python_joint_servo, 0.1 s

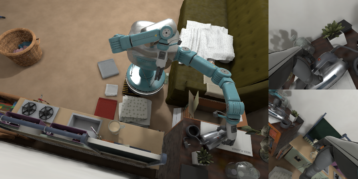R joints 159 -5 -65 82 91 -115 88, 466 78 1026, 0 0 -100, 100 0 0, 96, tips 15 -12 123, 21 106 124, 4 106 125. L joints -44 121 95 63 71 -80 29, 718 526 867, 0 0 -100, -89 -46 0, 57, tips 15 -11 125, 21 -83 126, 4 -82 125. Torso joints 7. Camera 1023 14 1798, -46 -6 -89, -23 97 5
right.servo_j([2.780, -0.083, -1.133, 1.436, 1.588, -2.004, 1.541])
right.gripper.move(0.096)
right.move_thumb(0.015, -0.012, 0.123)
right.move_index(0.021, 0.106, 0.124)
right.move_middle(0.004, 0.106, 0.125)
left.servo_j([-0.768, 2.119, 1.659, 1.094, 1.231, -1.399, 0.512])
left.gripper.move(0.057)
left.move_thumb(0.015, -0.011, 0.125)
left.move_index(0.021, -0.083, 0.126)
left.move_middle(0.004, -0.082, 0.125)
torso.move(0.007)

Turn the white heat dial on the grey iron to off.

right.servo_j([2.776, -0.083, -1.135, 1.438, 1.587, -2.002, 1.541])
left.servo_j([-0.822, 2.065, 1.714, 1.052, 1.371, -1.321, 0.189])
left.gripper.move(0.050)
left.move_thumb(0.015, -0.015, 0.125)
left.move_index(0.021, -0.079, 0.126)
left.move_middle(0.004, -0.078, 0.125)
torso.move(0.008)
